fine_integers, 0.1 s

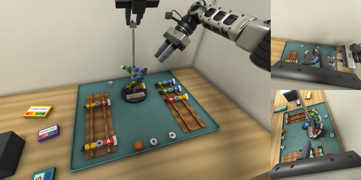R 581 -222 181, -5 64 -77, 100 7 0, 34. L 560 -104 334, 64 -2 -77, -4 -100 0, 23. Base. Head -12 42. Camera 122 -18 429, 73 -16 -66, -21 -98 0
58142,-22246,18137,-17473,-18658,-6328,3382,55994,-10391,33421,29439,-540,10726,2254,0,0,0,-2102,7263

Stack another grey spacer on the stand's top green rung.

58172,-22240,18134,-17476,-18659,-6332,3381,55989,-10407,32608,29436,-545,10708,0,-7,3,1,-2103,7260
